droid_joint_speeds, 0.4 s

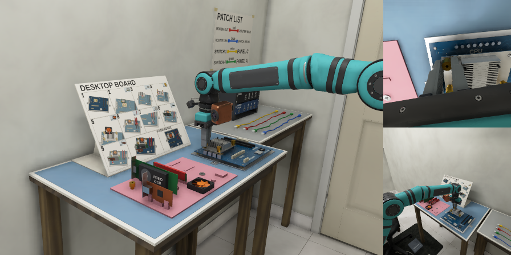R joints 7 27 75 0 78 167, 916 -108 848, 0 0 -100, 11 -99 0, 15. Base. Camera 332 849 1225, 54 -79 -28, -82 -57 6

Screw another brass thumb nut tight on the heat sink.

[0.00, 0.00, 0.00, 0.00, 0.01, -0.72, 0.78, 0.000, 0.000, 0.000]
